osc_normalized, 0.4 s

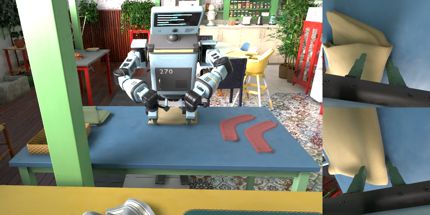R 510 -98 28, -49 9 -87, 87 0 -49, 46. L 507 95 28, -50 -8 -86, 87 1 -50, 46. Base. Camera 1845 22 663, -92 -6 -38, -6 100 -2

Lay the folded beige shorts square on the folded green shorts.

[-0.014, 0.000, -0.020, -0.001, -0.003, 0.004, 0.39, -0.014, 0.001, -0.020, -0.007, 0.007, 0.001, 0.36, 0.000, 0.000, 0.000]
